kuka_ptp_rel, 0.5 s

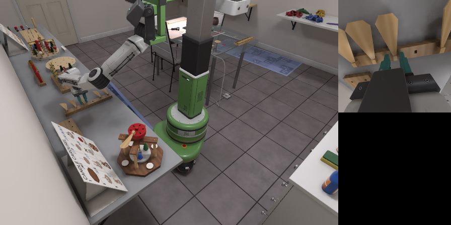R joints -3 59 96 72 -62 -79 16, 700 -310 811, -1 4 -100, -100 0 1, 28. Torso joints 516. Base. Camera 952 977 1718, -48 -58 -66, -78 63 1

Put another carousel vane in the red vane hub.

PTP_REL {A1 0.67, A2 -0.76, A3 -0.05, A4 -1.80, A5 0.22, A6 0.56, A7 0.86}
GRIP(0.2)
